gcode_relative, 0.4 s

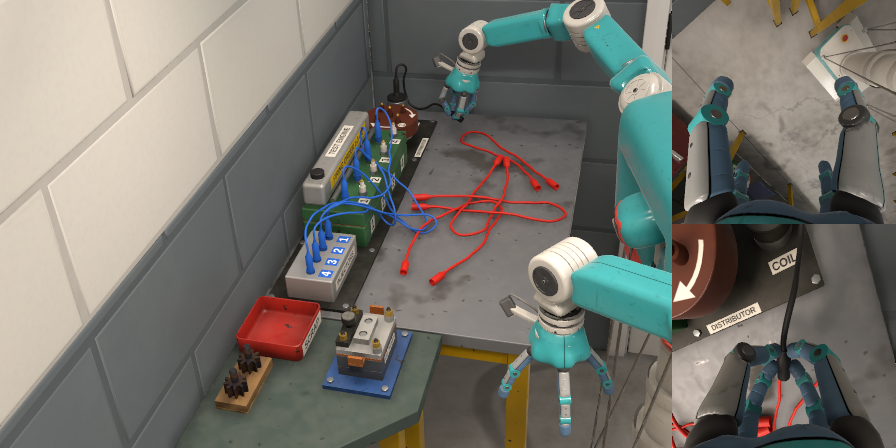R 391 -759 877, 26 -8 -96, -96 -12 -25, 14, tips 0 -12 122, 11 0 122, 0 16 123, -16 0 123. L 328 346 984, 0 -1 -100, -1 -100 1, 126, tips 0 73 123, 73 0 123, 0 -73 123, -73 0 123. Base. Camera 528 1243 1881, 8 -83 -55, -100 -4 -9

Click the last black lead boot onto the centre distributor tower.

T1 G91 G1 X40.8 Y6.9 Z48.9 A-3.7 B-18.7 C15.7 S0.0
